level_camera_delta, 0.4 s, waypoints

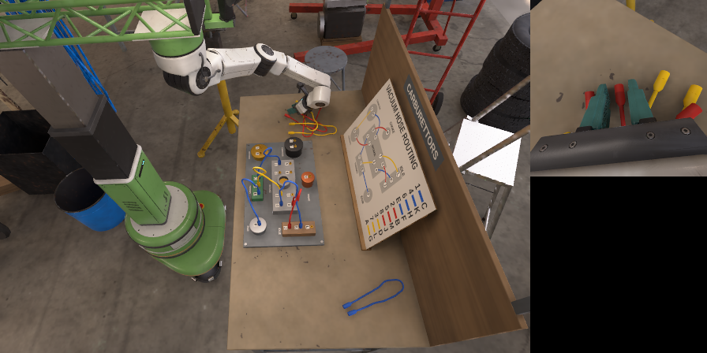R 66 1106 1126, -54 72 44, 63 0 78, 28. Base. Camera 1125, -5 84 55, 100 7 0

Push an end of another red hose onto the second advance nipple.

R500500500500500500472 B500500500
